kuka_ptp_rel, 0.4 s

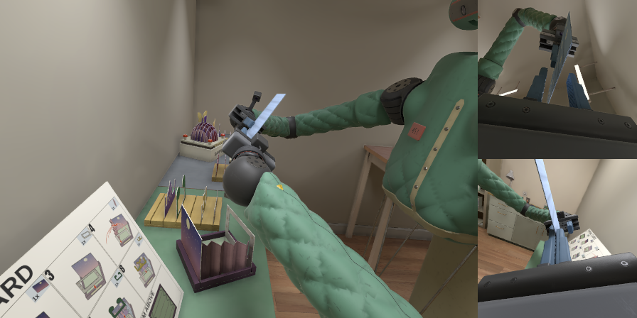R joints 50 53 -54 123 -28 35 -109, 619 -45 362, -8 99 11, 82 1 57, 0. L joints 48 51 -52 121 -30 36 -109, 631 40 349, -8 -99 11, 82 0 57, 34. Torso joints 714. Camera 694 681 519, -6 -94 -33, -100 3 8

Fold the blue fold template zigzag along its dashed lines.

R: PTP_REL {A1 4.39, A2 1.66, A3 -8.31, A4 -1.12, A5 1.43, A6 -4.31, A7 16.58}
R: GRIP(0.0)
L: PTP_REL {A1 11.64, A2 3.62, A3 -9.40, A4 3.14, A5 0.92, A6 -7.89, A7 24.62}
SET_torso({t1 -0.9})
